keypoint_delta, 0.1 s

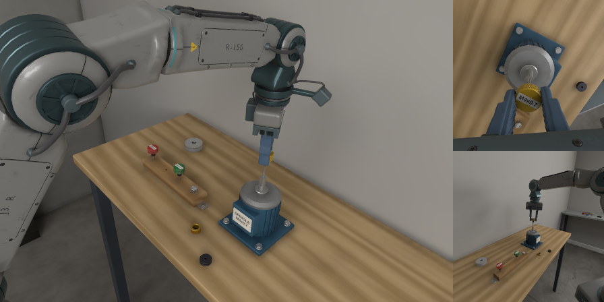R 99 370 552, 2 100 1, -25 1 -97, 28. Base. Camera 1437, 3 55 83, 100 -5 0

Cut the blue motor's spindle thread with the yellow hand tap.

R500499499502500470498500534 B500500500
